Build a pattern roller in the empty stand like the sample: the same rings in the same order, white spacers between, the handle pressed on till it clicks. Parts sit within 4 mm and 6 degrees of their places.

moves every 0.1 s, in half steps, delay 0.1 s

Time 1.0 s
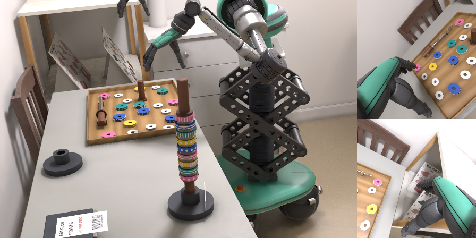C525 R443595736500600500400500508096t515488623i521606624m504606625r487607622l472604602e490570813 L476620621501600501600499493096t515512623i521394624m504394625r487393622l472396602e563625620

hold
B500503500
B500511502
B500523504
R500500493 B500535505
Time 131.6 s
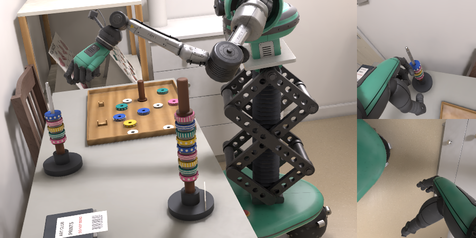C525 R567737780569570481442568545096t515488623i521606624m504606625r487607622l472604602e545609812 L414616584475593525572501569029t516484608i516423608m506457574r490460566l479461559e522604575

L513508590503540499500t501500498i500498500m500500501r500500501l500500501
L513518588503540499500m500500502
L513526588500540500500t500500499i500499500
L513532588500540500500e502514507
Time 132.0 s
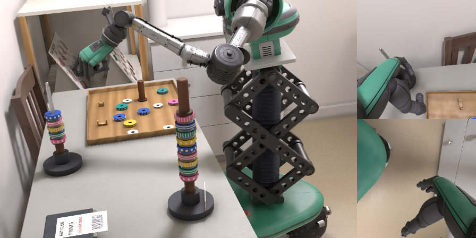C525 R567737780569570481442568545096t515488623i521606624m504606625r487607622l472604602e545609812 L417618602483593531588500547030t516484607i516422607m506457574r490460566l478461560e522607576

L511540590500540500500e499516508
L511544588502540501500
L513550588502540501500
L513552588500538500500
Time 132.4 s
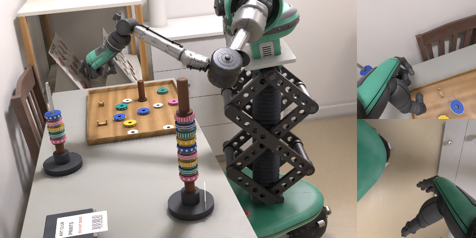C525 R567737780569570481442568545096t515488623i521606624m504606625r487607622l472604602e545609812 L420626620492593535598500521029t516484607i516422607m506457574r490460566l478461560e522610578

L513558588500538500500
L513560590501538498500
L511562588501538498500
L511562590500540500500
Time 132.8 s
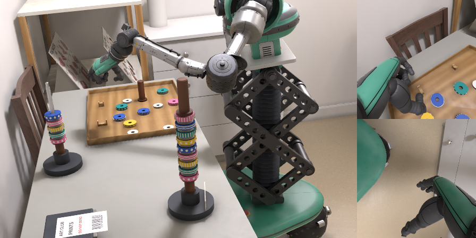C525 R567737780569570481442568545096t515488623i521606624m504606625r487607622l472604602e545609812 L423638639503593536600500494029t516484607i516422607m506457574r490460566l478461560e520616583

L513562588502540501500
L513562590502538501500
L513562588500538500500
L513562590500538500500
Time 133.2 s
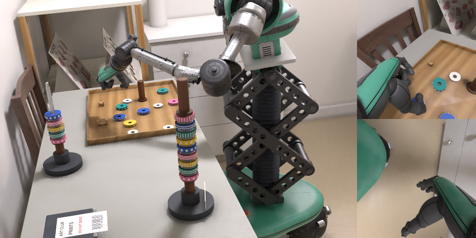C525 R567737780569570481442568545096t515488623i521606624m504606625r487607622l472604602e545609812 L426650657512593534594500467029t516484607i516422607m506457574r490460566l478461560e516622590

L513562590500538500500
L513562590500538500500
L513560588499538502500
L511556583501536503500
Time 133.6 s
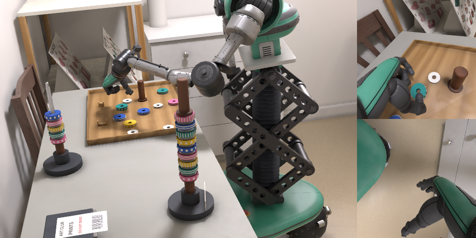C525 R567737780569570481442568545096t515488623i521606624m504606625r487607622l472604602e545609812 L429663675521593529582499442029t516484607i516422607m506457574r490460566l478461560e511626601

L509546568502528501500
L507534549500520500500
L505516525
L502506507500504500500
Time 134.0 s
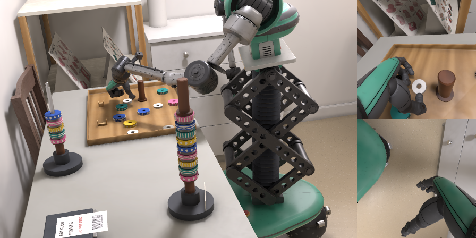C525 R567737780569570481442568545096t515488623i521606624m504606625r487607622l472604602e545609812 L432672688526593525569500428029t516484607i516422607m506457574r490460566l478461560e506628612

L501498498
hold
hold
hold
L500520500t500497499i500503500
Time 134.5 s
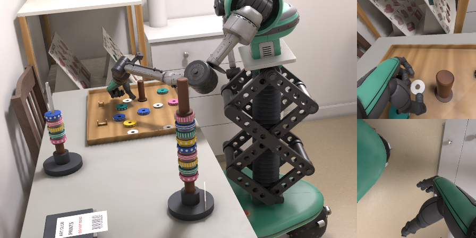C525 R567737780569570481442568545096t515488623i521606624m504606625r487607622l472604602e545609812 L432672688526593525569500427029t516484607i516422607m506457574r490460566l478461560e506628613

L501538498499500502500t501495499i501505500
L501538498t501495500
L500522500t501496500i501505500
L500510500i500505500
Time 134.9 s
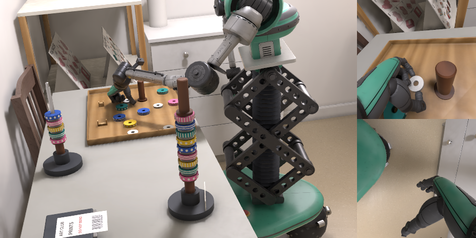C525 R567737780569570481442568545096t515488623i521606624m504606625r487607622l472604602e545609812 L431678688526593525569500427023t517480606i517427607m506457574r490460566l478461560e506630614

Li500505500
Lt499502500i499500500
Lt499499500i500501499m500500499r500500499l500500499
Lt499497500i501503499m500500497r500500497l501500497
hold
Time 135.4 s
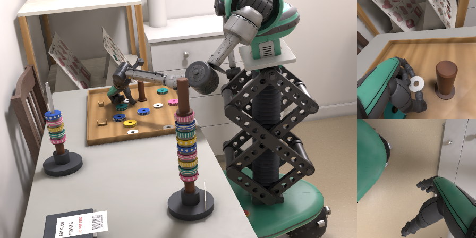C525 R567737780569570481442568545096t515488623i521606624m504606625r487607622l472604602e545609812 L431678687526593525569500427022t518480606i517430607m506457574r490460566l478461559e506630614

Lt498497500m500500497r500500497
L501502503t498496500i500505499m500500497r500500497l501499497
L501484498500498500500m500500497
L499460491500494500500t499496500m500500497r500500497
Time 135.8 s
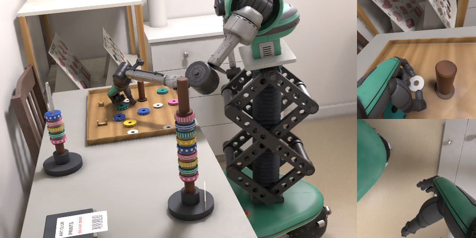C525 R567737780569570481442568545096t515488623i521606624m504606625r487607622l472604602e545609812 L432678687526593524569500428020t517478606i517430607m506456570r490460562l479460556e506630614

L492442468502484501500t500497499m500500497r500500497l500500498
L488438446502474501500t500499499i500503499m500500497
L487444429500466500500m500499498r499499499l499499499
L485450424500462500500m500499500r499498500l500499500
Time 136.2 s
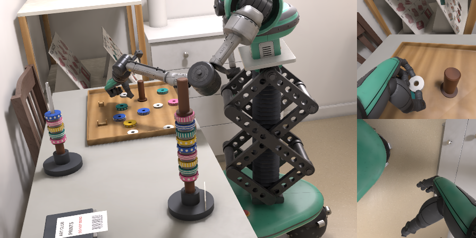C525 R567737780569570481442568545096t515488623i521606624m504606625r487607622l472604602e545609812 L430667680522593528578501437020t516478606i517430607m506456566r491460559l479460553e508628608

L484454421500462500500m500500501l500500501
L484454421500462500500t501498499i501504499e523480449
L484452421501460498500
L484452421500460500500t500499500i500503500m500500501r500500501
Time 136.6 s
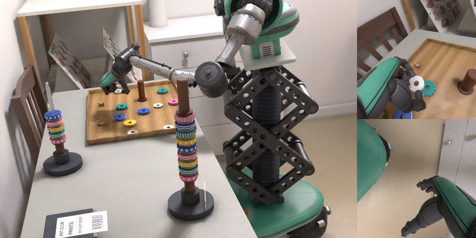C525 R567737780569570481442568545096t515488623i521606624m504606625r487607622l472604602e545609812 L426658664513594533592501461020t517478606i517430608m506456567r490458559l478460554e513626597

L483454423500462500500
L483454423500462500500i500503499
L483452423500460500500
L484454421500460500500
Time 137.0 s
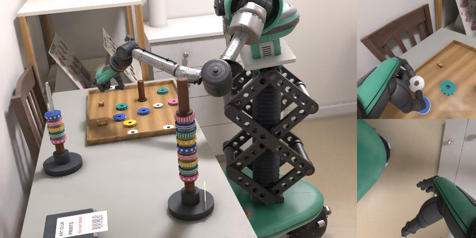C525 R567737780569570481442568545096t515488623i521606624m504606625r487607622l472604602e545609812 L422648648504593536599501488020t517478607i517429608m506456567r490458560l478460554e517622590

L486454422500462500500
L483454423500462500500
L483452423500462500500
L483452423500460500500
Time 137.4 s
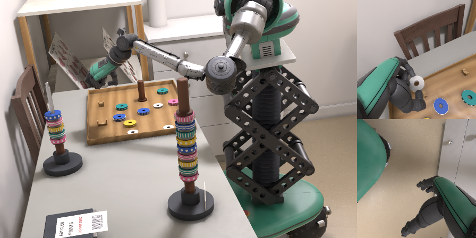C525 R567737780569570481442568545096t515488623i521606624m504606625r487607622l472604602e545609812 L418639633494593536599501515020t517478607i517430608m506456567r490458560l478460554e520618585

L483454423500460500500
L483454423500460500500
L483454423500462500500
L485454424500462500500
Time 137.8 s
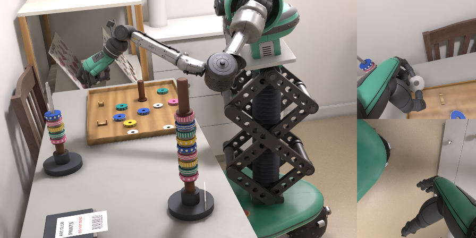C525 R567737780569570481442568545096t515488623i521606624m504606625r487607622l472604602e545609812 L414629617484593533591500542020t517478607i517430608m506456567r490458560l478460554e520615582

L484452425500460500500
L482452425500460500500
L482454425500460500500
L482454425501462498500
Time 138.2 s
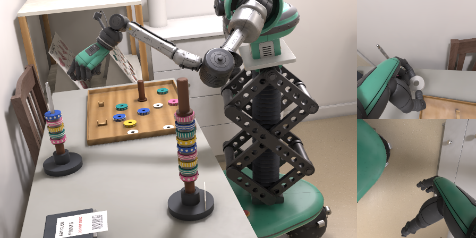C525 R567737780569570481442568545096t515488623i521606624m504606625r487607622l472604602e545609812 L410620601476593528576500565020t517478607i517430608m506456567r490458560l478460554e517611582

L484454425501462498500e474470502
L483454423498460499500
L482454419497460501500
L479456415500462500500
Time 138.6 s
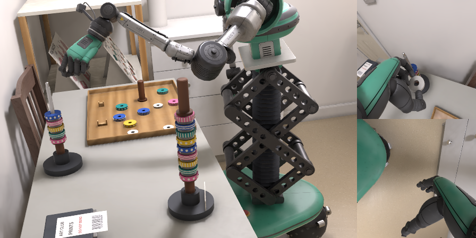C525 R567737780569570481442568545096t515488623i521606624m504606625r487607622l472604602e545609812 L406611585470593520555500583020t517478607i517430608m506456567r490458560l478460554e511605582

L478466407500468500500
L477476402500476500500
L480490413t500498499i500504499
L485496436497494501500m500500499r500500499
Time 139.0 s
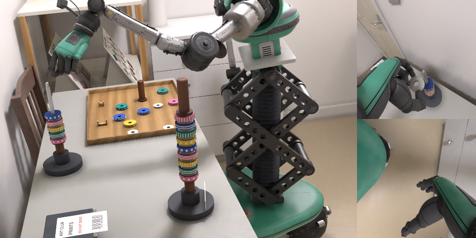C525 R567737780569570481442568545096t515488623i521606624m504606625r487607622l472604602e545609812 L402604566467593514537499593020t517478607i517430608m506456567r490458560l478460554e504598585

L492502468497498501500i501505499m500500498l500499499
L497500489t500497498i501505498r500499498l500499498
Lt500498499i500504499
Lt500499499i500503499l501500500
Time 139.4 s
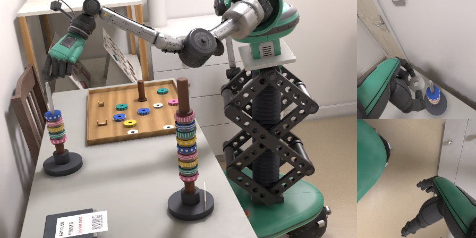C525 R567737780569570481442568545096t515488623i521606624m504606625r487607622l472604602e545609812 L400604560466593513536500593020t517478606i517430608m506456566r490458559l478459553e503596586

Lm500500501r500501501l501501501
L488502505m500500502r500501502l501501502
L471502512
L459504516
L461506517
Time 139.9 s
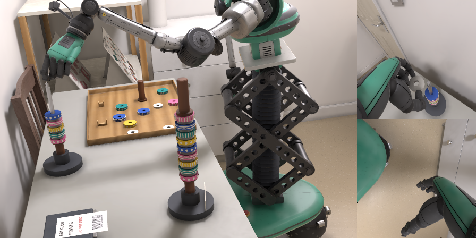C525 R567737780569570481442568545096t515488623i521606624m504606625r487607622l472604602e545609812 L398604560466593513536500593020t517478606i517430608m506456567r490459560l479460554e501595587

L474512510
L488518505
L498526499
L503532499
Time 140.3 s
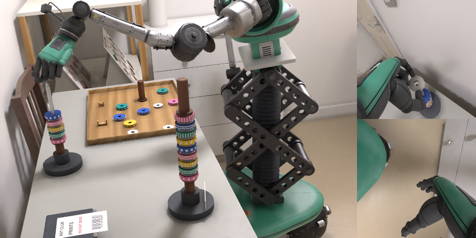C525 R567737780569570481442568545096t515488623i521606624m504606625r487607622l472604602e545609812 L392607563466593513536500593020t517478606i517430608m506456567r490459560l479460554e497593592

L501544498
L500560500
L500574500
L500582500e516530495
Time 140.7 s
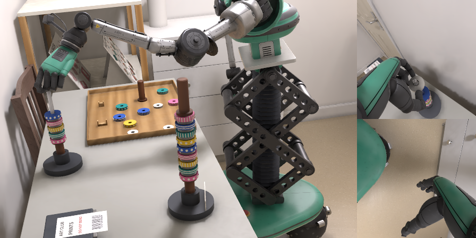C525 R567737780569570481442568545096t515488623i521606624m504606625r487607622l472604602e545609812 L392616563466593513536500593020t517478606i517430608m506456567r490459560l479460554e498597591

L500574500
L500558500
L500534500
L500516500
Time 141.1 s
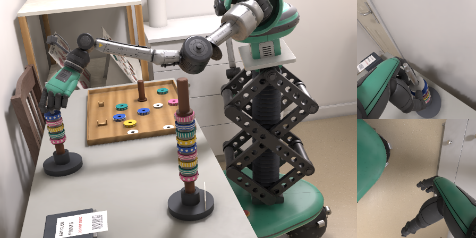C525 R567737780569570481442568545096t515488623i521606624m504606625r487607622l472604602e545609812 L392631563466593513536500593020t517478606i517430608m506456567r490459560l479460554e501603591

hold
hold
Lt500499500m500500501
Lt501501503i500499505
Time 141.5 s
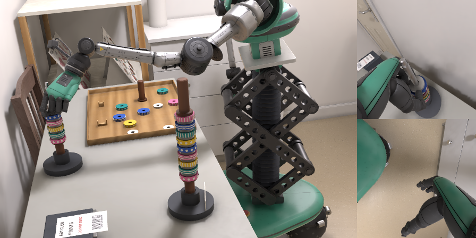C525 R567737780569570481442568545096t515488623i521606624m504606625r487607622l472604602e545609812 L392633563466593513536500593020t517478606i517430608m506456567r490459560l479460554e501603591

Lt501508512i498488514m500500502r500500501l500500501
Lt498521517i497473516m500500504r500501503l500500502
Lt497529514i498466512m500500505r500502503
Lt499524506m500500505r500502504l500500502
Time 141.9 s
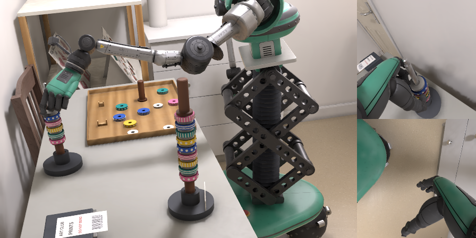C525 R567737780568570481442568545096t515488623i521606624m504606625r487607622l472604602e545609812 L393631563466593512536501593042t517491621i514412624m506456571r490459562l478460556e501603591

Lt499515499r500500502l500500502
Li501497500r500500502
Ll500500502
Lr500500501
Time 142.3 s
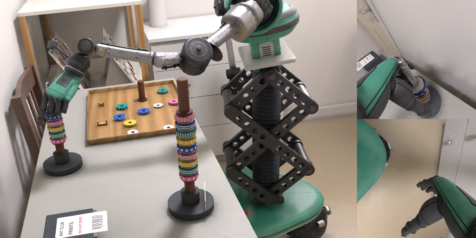C525 R567737780569570481442568545096t515488623i521606624m504606625r487607622l472604602e545609812 L392633563466593513536500593071t515511623i515394624m506456575r490460565l478460558e501604591

Lt500501500
L505498497t500491502i500503501l501501501
L526496492t500485502i500508501
L551494485t500484501i500512501
